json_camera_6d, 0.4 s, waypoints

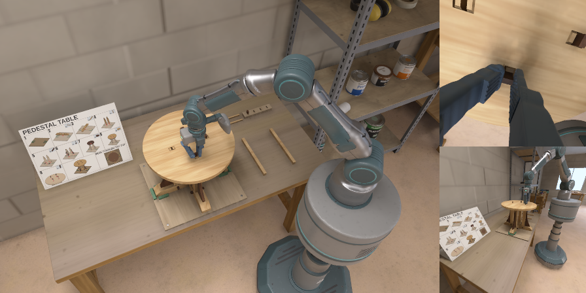R -89 25 1486, -3 62 79, 91 -30 27, 14. Base. Camera 2247, 2 -62 -79
{"arm": {"position": [-0.089, 0.025, 1.486], "rotation": [-0.406, -0.726, 0.556, 0.914, -0.304, 0.270], "gripper": 0.014}, "base": [0.000, 0.000, 0.000]}

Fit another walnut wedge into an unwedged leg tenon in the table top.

{"arm": {"position": [-0.089, 0.028, 1.491], "rotation": [-0.406, -0.726, 0.555, 0.914, -0.304, 0.271], "gripper": 0.011}, "base": [0.001, 0.000, 0.000]}
